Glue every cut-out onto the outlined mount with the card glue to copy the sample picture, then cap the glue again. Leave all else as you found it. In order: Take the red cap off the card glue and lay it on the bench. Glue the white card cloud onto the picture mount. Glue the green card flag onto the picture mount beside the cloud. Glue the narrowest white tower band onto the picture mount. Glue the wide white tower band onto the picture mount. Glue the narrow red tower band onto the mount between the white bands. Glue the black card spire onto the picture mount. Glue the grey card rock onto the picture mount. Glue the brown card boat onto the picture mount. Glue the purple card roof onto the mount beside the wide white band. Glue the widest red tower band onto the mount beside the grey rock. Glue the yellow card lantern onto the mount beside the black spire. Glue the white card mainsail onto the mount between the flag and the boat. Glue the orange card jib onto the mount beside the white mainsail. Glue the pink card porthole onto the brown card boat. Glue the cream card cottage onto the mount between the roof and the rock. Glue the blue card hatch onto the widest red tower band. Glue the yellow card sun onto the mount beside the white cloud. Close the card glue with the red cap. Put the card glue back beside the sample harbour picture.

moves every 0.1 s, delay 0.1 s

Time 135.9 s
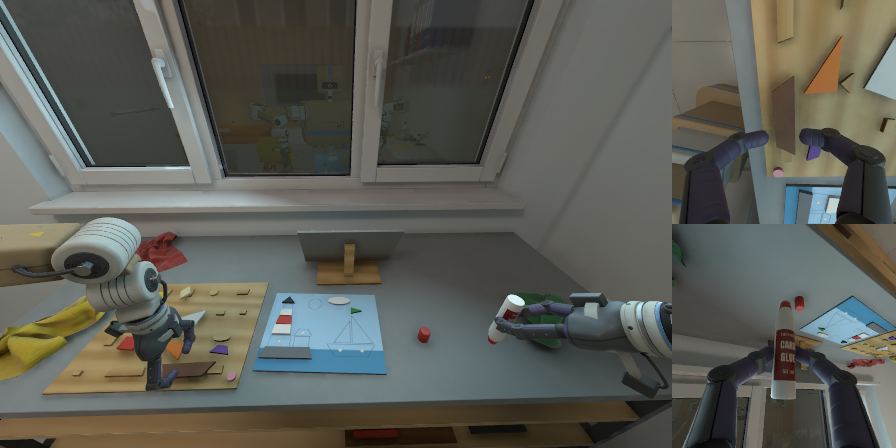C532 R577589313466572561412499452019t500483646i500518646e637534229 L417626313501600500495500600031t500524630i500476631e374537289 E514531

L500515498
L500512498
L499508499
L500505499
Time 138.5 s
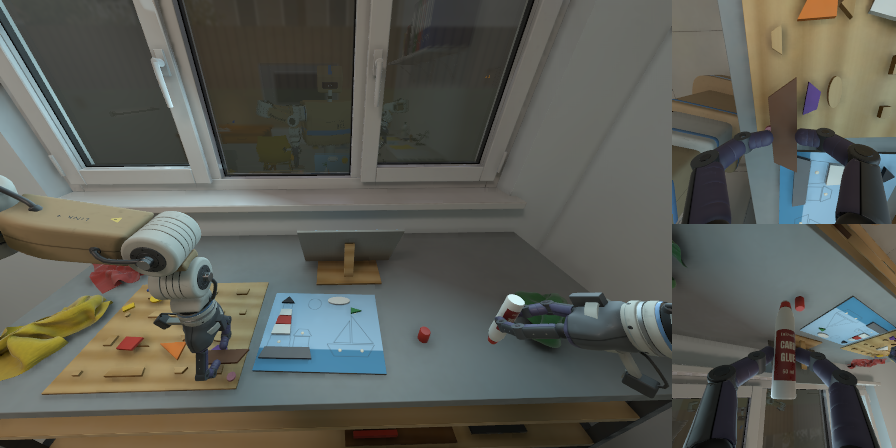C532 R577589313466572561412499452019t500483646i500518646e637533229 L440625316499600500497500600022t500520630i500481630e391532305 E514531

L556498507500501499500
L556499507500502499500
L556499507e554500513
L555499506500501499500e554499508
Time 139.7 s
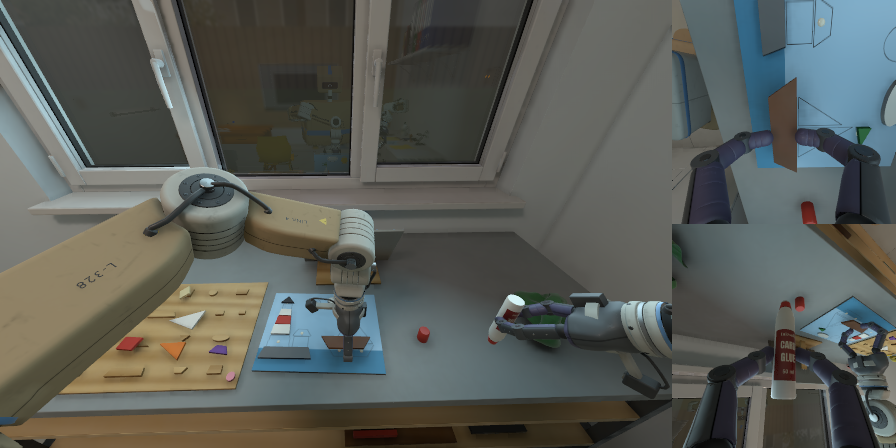C532 R577589313466572561412499452019t500483646i500518646e636533229 L507627324499600499502501600022t500520630i500481630e458535312 E514531

L501509500
L499505500
hold
hold
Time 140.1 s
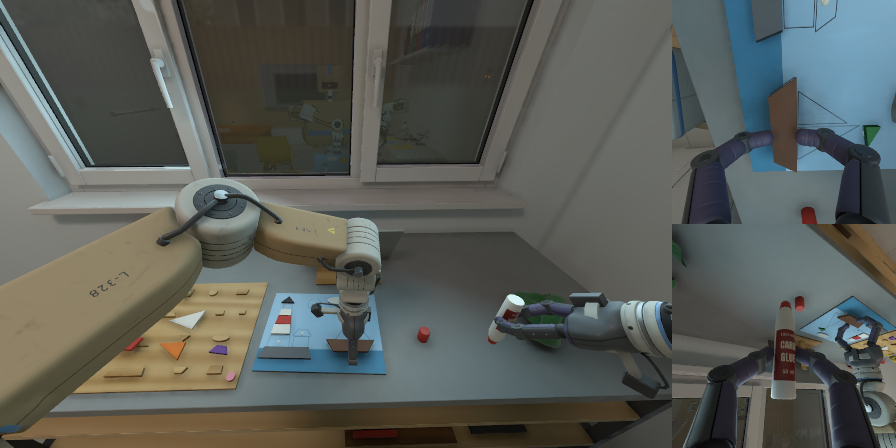C532 R577589313466572561412499452019t500483646i500518646e636533229 L508631324499600500502501600022t500520630i500481630e461538311 E514531

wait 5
L498499499
hold
L498498499
L498498499
hold
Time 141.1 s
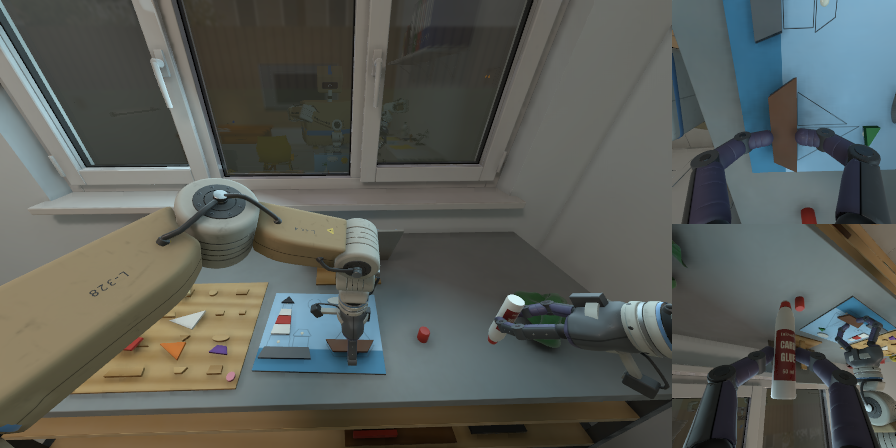C532 R577589313466572561412499452019t500483646i500518646e636533229 L508631325499600500502500600022t500520630i500481630e461538311 E514531

hold
L499501499
L499502499
Ri500468483 L499503499
L500503499500501500500
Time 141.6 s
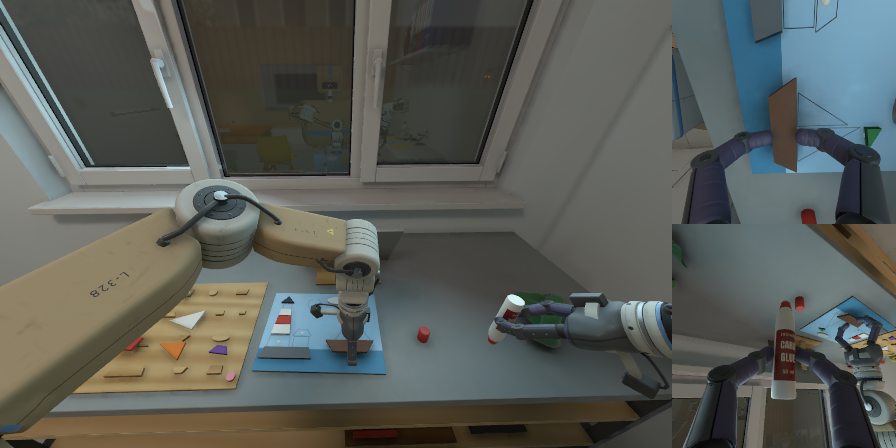C532 R577589313466572561412499452019t500483646i500518646e636533229 L508632325499600500502500600022t500520630i500481630e461538311 E514531

L499504499
L499505498
L499504498
L499502499t500498499i500504499
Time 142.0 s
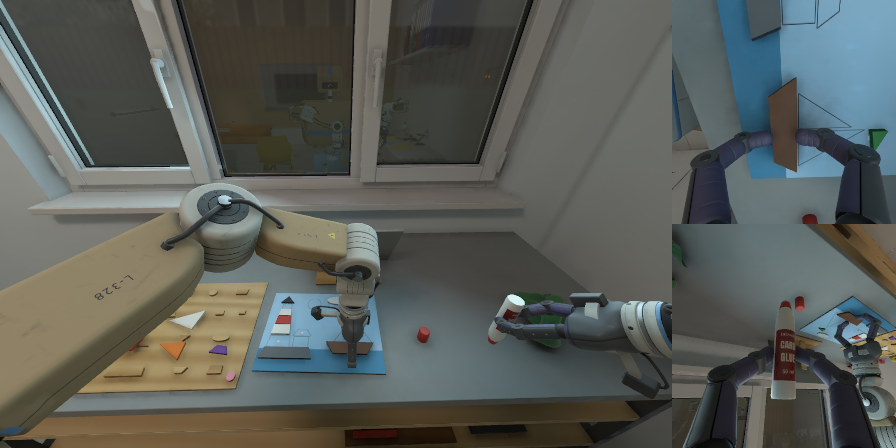C532 R577589313466572561412499452019t500482646i500518646e636533229 L508634324499600500503500600022t500520630i500481630e461540311 E514531

Lt500499500i500501500
Lt500501500i500499500
Lt500503500i500497500
L499499499
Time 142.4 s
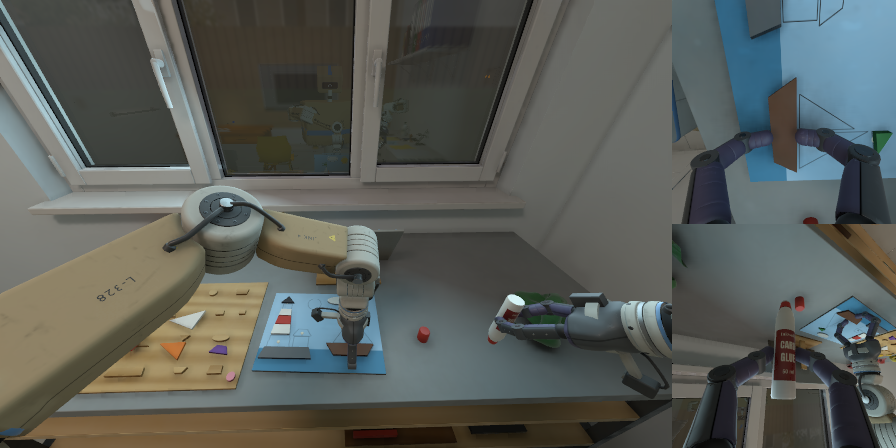C532 R577589313466572561412499452019t500482646i500518646e636533229 L508635324499600500503500600022t500520630i500481630e461541311 E514531

hold
Lt500501500
Li500499500
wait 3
L498488499
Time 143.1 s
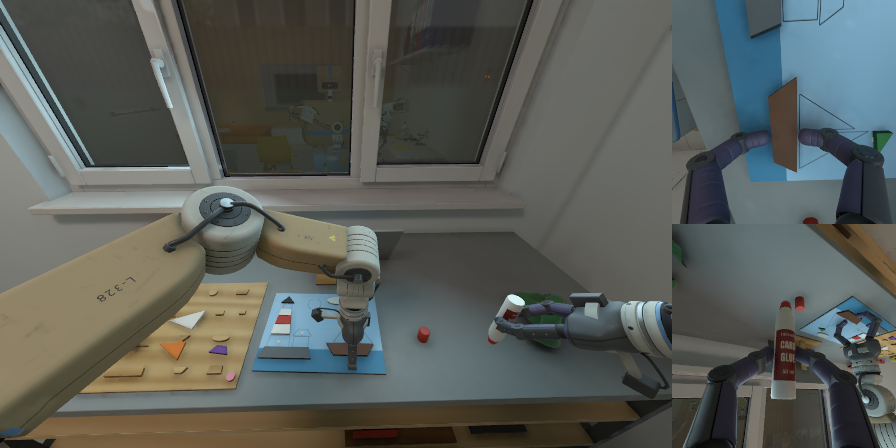C532 R577589313466572561412499452019t500482646i500518646e636533229 L508635324499600500503500600029t500523630i500478631e461541311 E514531

L494478499t500498500i500501500
L479475499t500497499i500504499
L463479499500501500500t500496500i500504500e465482510
L452486499500502499500t500498499i500503499e453483511
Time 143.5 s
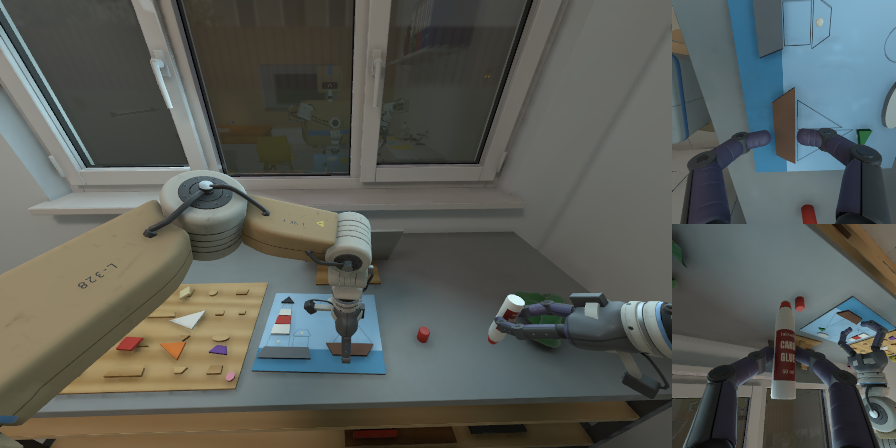C532 R577589313466572561412499452019t500482646i500518646e636533229 L502627324499600500503500600025t500521630i500479630e457536313 E514531

L448493499t500499500i500501500e453491508
L446497499499501500500i500503499
L446499499499502501500t500502501i500500501
L446500499t500499499i500503499
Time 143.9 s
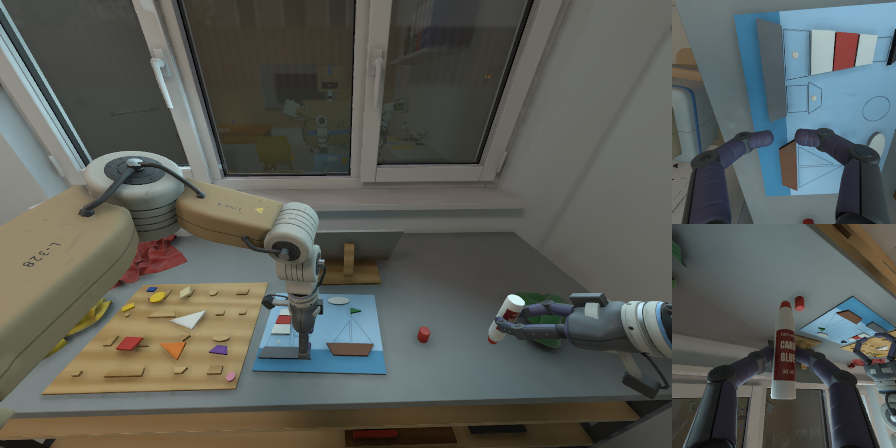C532 R577589313466572561412499452019t500482646i500518646e636533228 L481625325501600500506500600020t500519630i500482630e436531316 E514531

L445499499500502500500t500499500i500499500
L445499499t500499500i500499500
L445499499500501500500
L447500499499501501500e456498485
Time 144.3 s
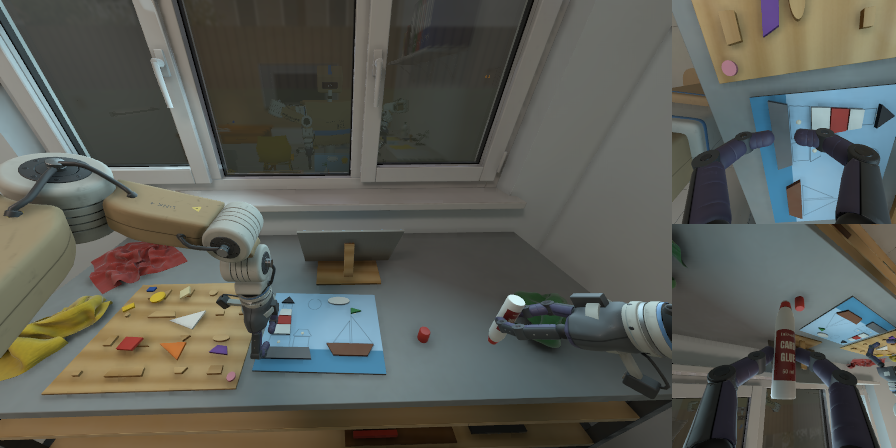C532 R577589313466572561412499452019t500482646i500518646e637534228 L458625325501600500508500600020t500519630i500482630e413530314 E514531

L448501499500502501500
L453503499
L461504499500501500500
L471504498
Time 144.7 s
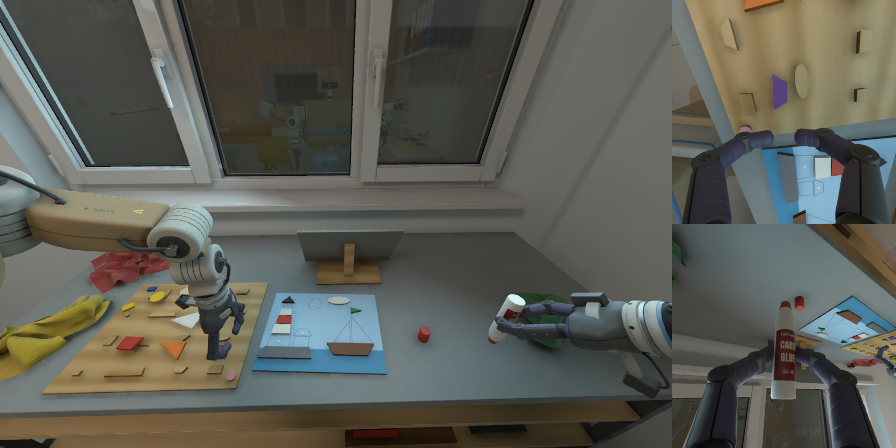C532 R577589313466572561412499452019t500482646i500518646e637533228 L438626325501600500510500599021t500519630i500482630e395531307 E514531

L481502499
L490501499
L495500500
hold
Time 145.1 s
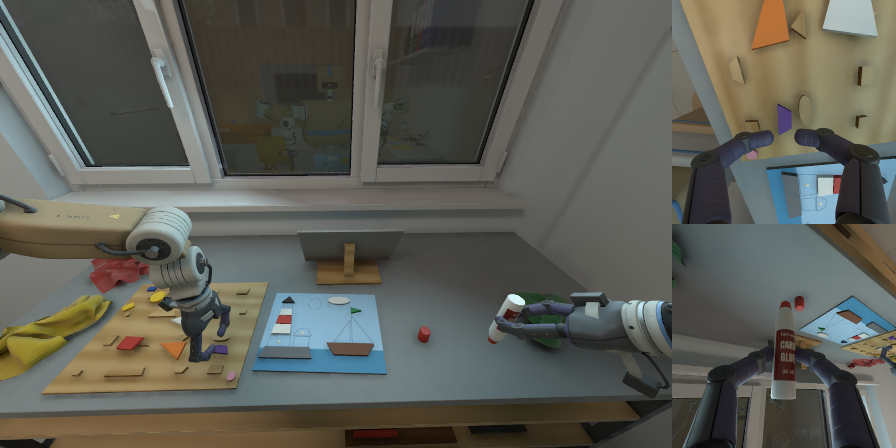C532 R577589313466572561412499452019t500482646i500518646e637533229 L430627325501600500511500599021t500519630i500482630e388533302 E514531

hold
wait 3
L500499499500501500500
L500500499t500495500i500504500
L499509498
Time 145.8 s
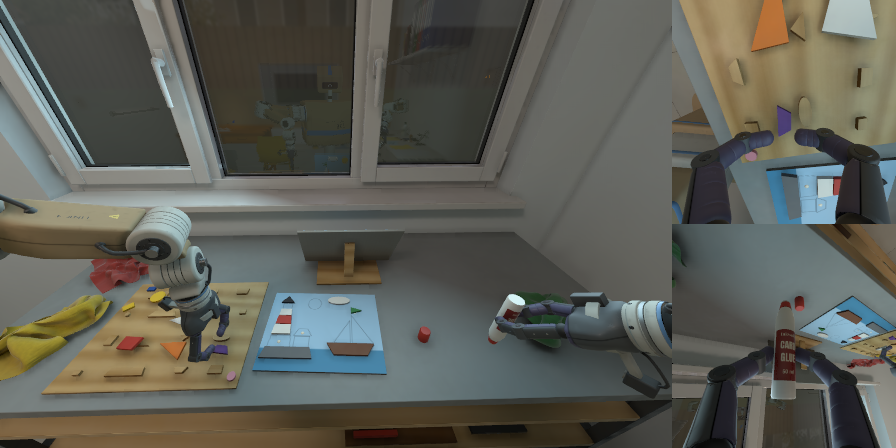C532 R577589313466572561412499452019t500482646i500518646e637533229 L430627325501600500511500599021t500519630i500482630e388533302 E514531

L499516498500500501500i500504500
L499512498t500497500i500504500
L500504499i500504500
Lt500497500i500504500
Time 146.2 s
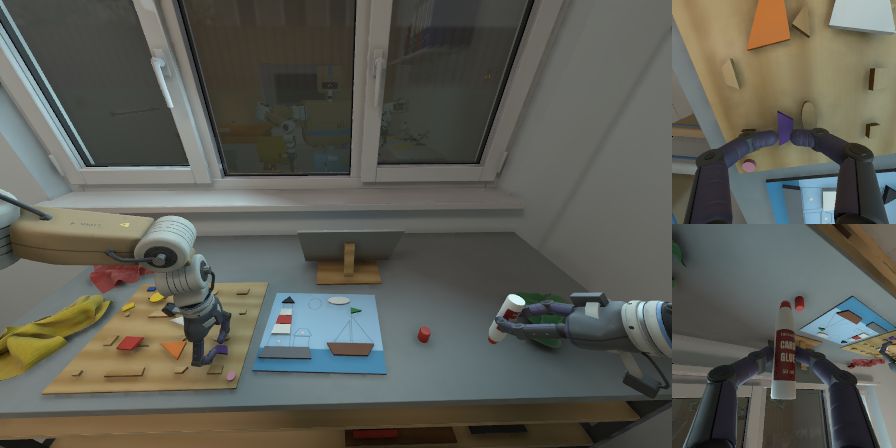C532 R577589313466572561412499452019t500482646i500518646e637533228 L430633324500600499511501599010t500513630i500486630e389536304 E514531

Lt500497500i500504500
Lt500496500i500504500
L500499499t500496500i500504500
L501499499t500496500i500505500
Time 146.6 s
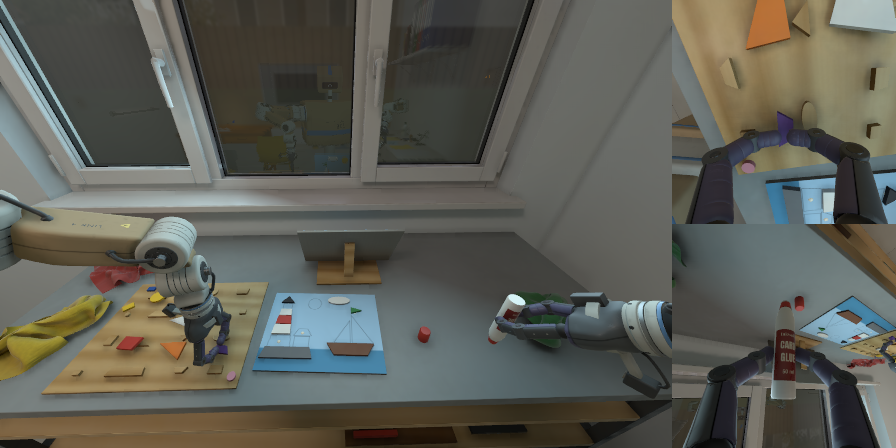C532 R577589313466572561412499452019t500482646i500518646e637533229 L430633324500600500512500599003t500510630i500490630e389536304 E514531

Lt500496500
L501499499t500500499i500501500
Lt500499499i500503498
Lt500498499i500504498
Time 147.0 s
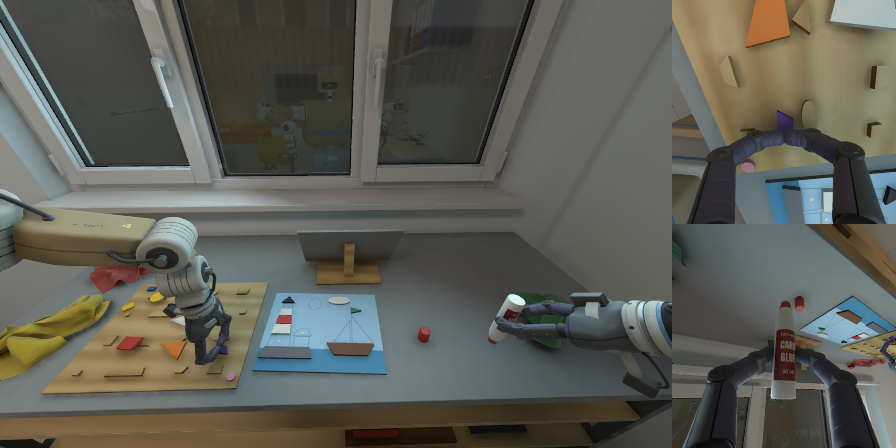C532 R577589313466572561412499452019t500482646i500518646e637533229 L430633324500600500512500599000t500508630i500493631e389536304 E514531

Lt500497499i500505498
L499499499501499500500t500498499i500503499
L499500499
L499502499
L499502499i500503498
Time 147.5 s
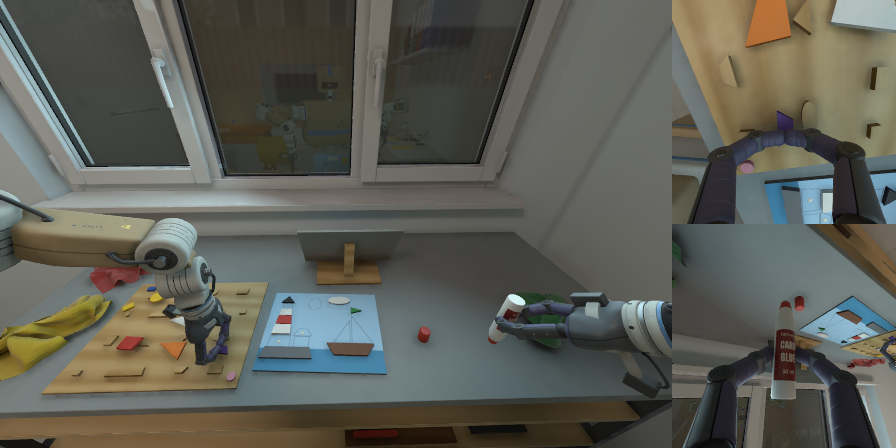C532 R577589313466572561412499452019t500482646i500518646e637533229 L430633324500600500511500599000t500507630i500494631e389536304 E514531

L499501499
L500501499
L500501499t500499499
L500501499i500502499
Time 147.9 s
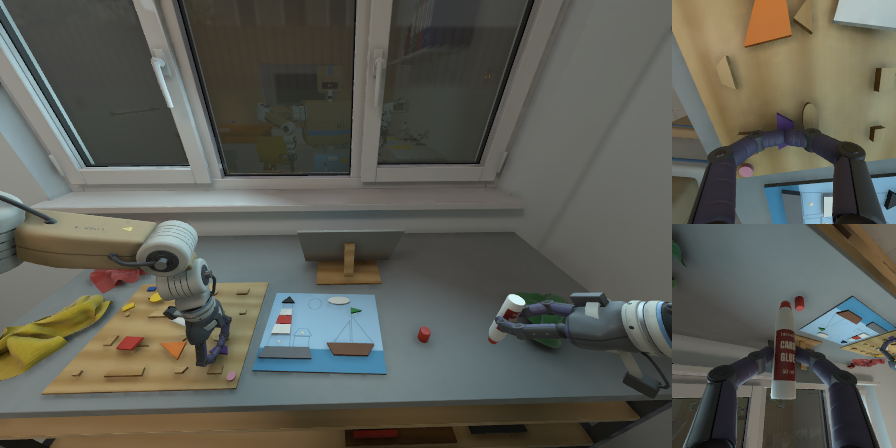C532 R577589313466572561412499452019t500482646i500518646e637533229 L430634324500600500511500599000t500507630i500494630e389536304 E514531

L499502499t500497498i500505497
L500499499
L499498499
hold
hold
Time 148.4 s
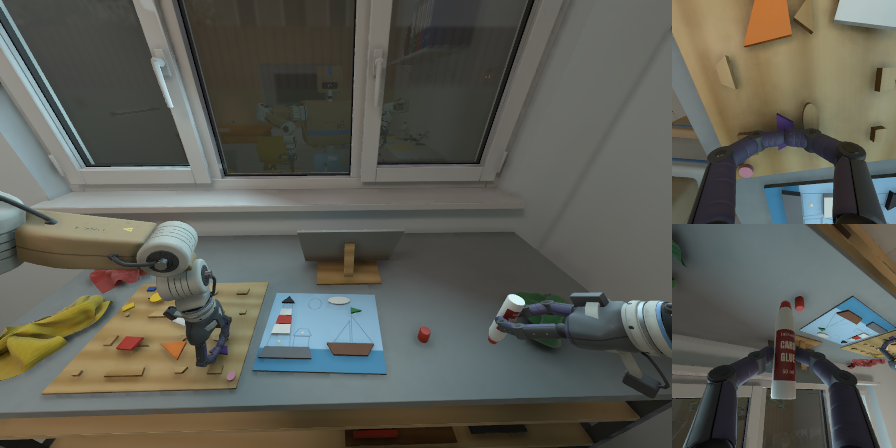C532 R577589313466572561412499452019t500482646i500518646e637533229 L430634324500600500511500599000t500507629i500494630e389537304 E514531

Lt500497499
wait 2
L500500500t500498499i500503499
L501500499t500499499i500502499
L506500499t500498499i500504498
L511500499t500497498i500505497
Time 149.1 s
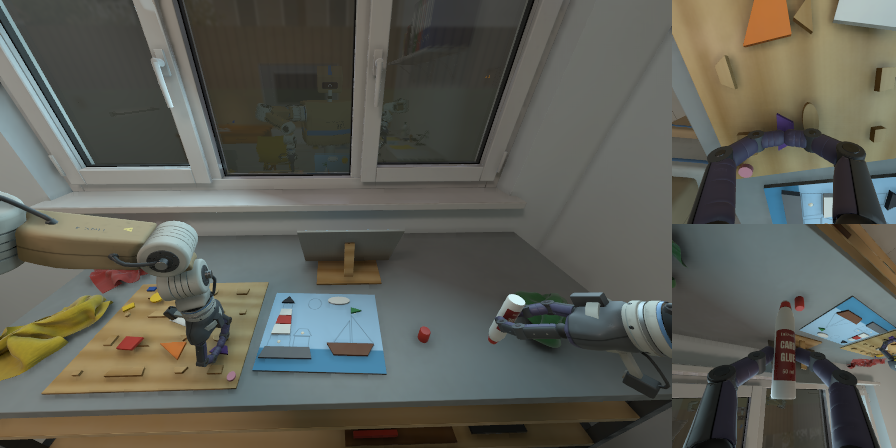C532 R577589313466572561412499452019t500482646i500518646e637533229 L430634324500600500511500599000t500507629i500494630e389537304 E514531

L514500499
L513499499t500497499i500505498
L508495499
L503490499
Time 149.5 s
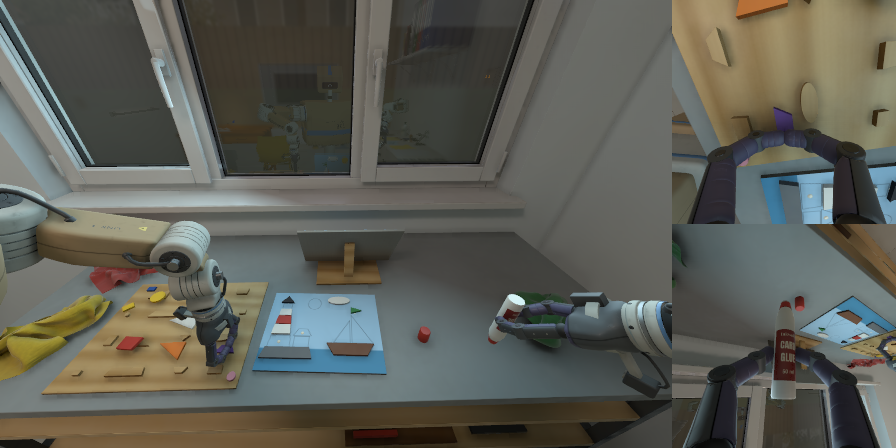C532 R577589313466572561412499452019t500482646i500518646e637533229 L436634324500600500511500599000t500507629i500494630e393537307 E514531

L500485499t500501499i500501498
L499484499t500507500i500493500
L499487500t500512501i500488500
L500491499t500510501i500488501
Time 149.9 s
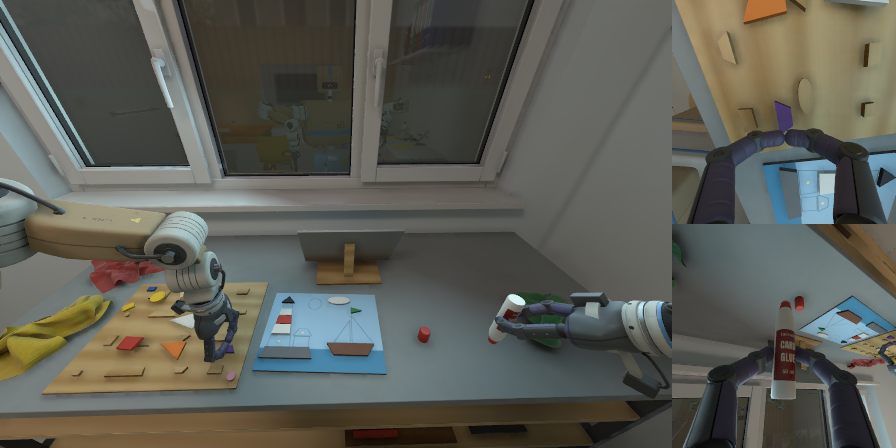C532 R577589313466572561412499452019t500482646i500518646e637533229 L436629324500600501511499599002t500511629i500492630e393534306 E514531

L500495499
L500497499
hold
hold
hold
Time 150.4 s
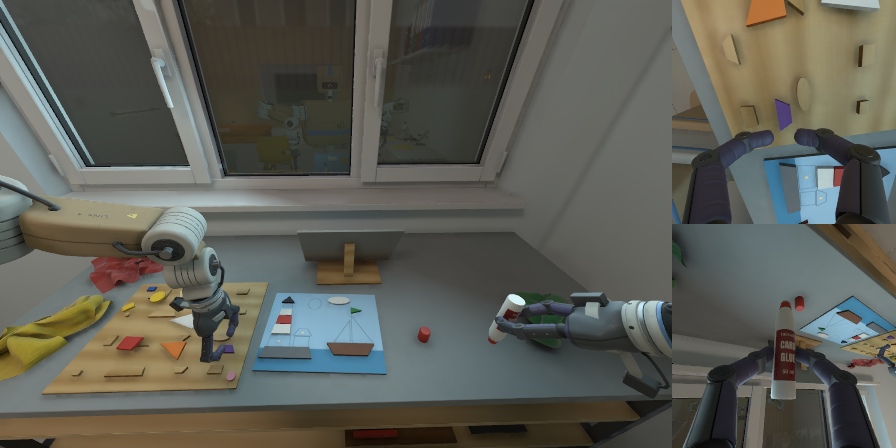C532 R577589313466572561412499452019t500482646i500518646e637533229 L436627324500600500511500599021t500519630i500482631e392533306 E514531

L498503500500496499500t500499500i500501500
L497506500500493499500
L497507500500493500500
L498505500500494500500
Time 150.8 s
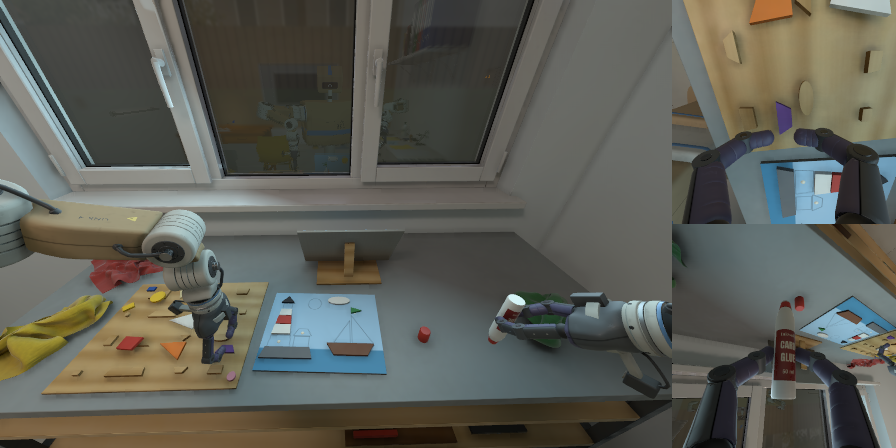C532 R577589313466572561412499452019t500482646i500518646e637533229 L435629325500600500504500600019t500518630i500482631e392534306 E514531

L499503500
L499501499500498500500
L500499499
hold
